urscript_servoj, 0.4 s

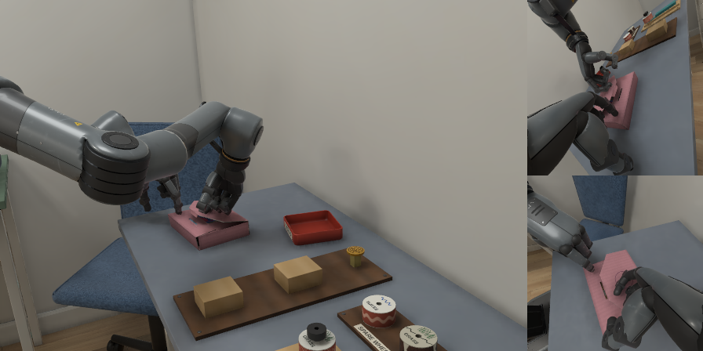R joints 34 61 -38 101 91 -83 10, 484 -231 56, -64 5 -76, 64 58 -50, 23, tips 17 19 107, 26 74 109, 6 44 75, -13 40 67. L joints 39 35 -69 117 25 -60 32, 457 -82 39, 9 -1 -100, -57 82 -6, 49, tips 17 -2 123, 28 -91 125, 6 -44 75, -13 -40 67. Torso joints 647. Base. Camera -36 -1189 511, 55 77 -33, 80 -60 -6
servoj([0.5943, 1.0713, -0.6681, 1.7632, 1.5941, -1.4542, 0.1681]) # right
rq_move(193) # right
set_thumb([0.017, 0.019, 0.107]) # right
set_index([0.026, 0.074, 0.109]) # right
set_middle([0.006, 0.044, 0.075]) # right
set_ring([-0.013, 0.040, 0.067]) # right
servoj([0.6868, 0.6031, -1.1978, 2.0458, 0.4347, -1.0419, 0.5499]) # left
rq_move(124) # left
set_thumb([0.017, -0.002, 0.123]) # left
set_index([0.028, -0.091, 0.125]) # left
set_middle([0.006, -0.044, 0.075]) # left
set_ring([-0.013, -0.040, 0.067]) # left
set_torso([0.647])
set_base([0.000, 0.000, 0.0000])

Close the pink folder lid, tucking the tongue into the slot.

servoj([0.5935, 1.0703, -0.6691, 1.7629, 1.5928, -1.4536, 0.1681]) # right
rq_move(191) # right
set_thumb([0.017, 0.018, 0.108]) # right
set_index([0.026, 0.075, 0.109]) # right
set_middle([0.006, 0.044, 0.074]) # right
set_ring([-0.014, 0.040, 0.066]) # right
servoj([0.6932, 0.5997, -1.2014, 2.0349, 0.4461, -1.0455, 0.5427]) # left
rq_move(128) # left
set_index([0.028, -0.089, 0.125]) # left
set_middle([0.006, -0.044, 0.076]) # left
set_base([0.000, 0.000, 0.0003])
